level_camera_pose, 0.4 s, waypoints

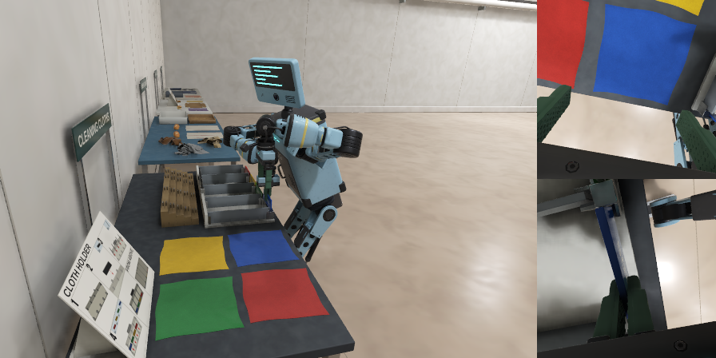R 20 673 1559, 0 100 0, 97 0 25, 5. L 0 432 1178, 0 100 0, -24 0 97, 110. Base. Camera 743, 1 34 94, 100 -4 0
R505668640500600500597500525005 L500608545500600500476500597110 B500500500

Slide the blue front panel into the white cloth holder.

R505670640500600500597500525000
